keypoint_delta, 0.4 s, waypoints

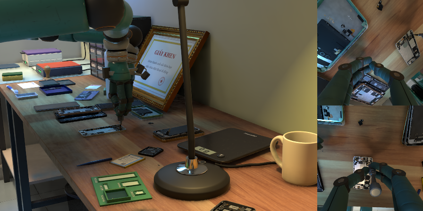R -121 326 1235, 1 100 0, 54 0 -84, 4, tips 0 -10 145, 12 10 146, -12 12 146. L -137 353 1381, -20 95 -23, -34 -29 -90, 0, tips 0 6 145, 12 -4 146, -12 -3 146. Base. Camera 391, -1 25 97, 100 2 0

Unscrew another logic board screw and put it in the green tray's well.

R500502500502500496498500504t500518491i500490496m500481491 L500500501500500499500500499t500498499i500502499m500502500 B499500500
